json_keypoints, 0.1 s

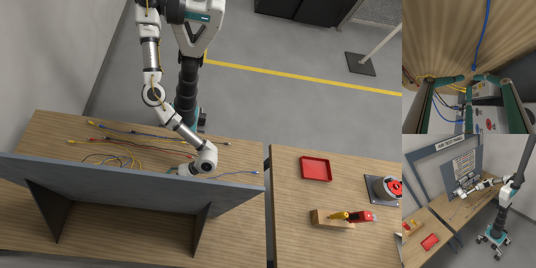R 655 -57 857, 26 -69 -68, 94 4 33, 25, tips 0 -19 199, 16 9 199, -16 9 199. Base. Camera 911 23 1964, -45 7 -89, -10 99 13
{"arm": {"points": [623.2, 25.9, 937.6, 633.7, -57.5, 849.1, 676.1, -55.8, 863.9], "thumb": [0.0, -19.4, 199.1], "index": [16.2, 9.4, 199.3], "middle": [-15.9, 9.2, 199.3]}, "base": [0.0, 0.0, 0.000]}

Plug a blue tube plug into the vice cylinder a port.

{"arm": {"points": [636.1, 23.7, 921.0, 646.5, -59.0, 832.7, 682.1, -59.0, 844.9], "thumb": [0.0, -18.4, 199.1], "index": [15.2, 8.4, 199.3], "middle": [-14.9, 8.2, 199.3]}}
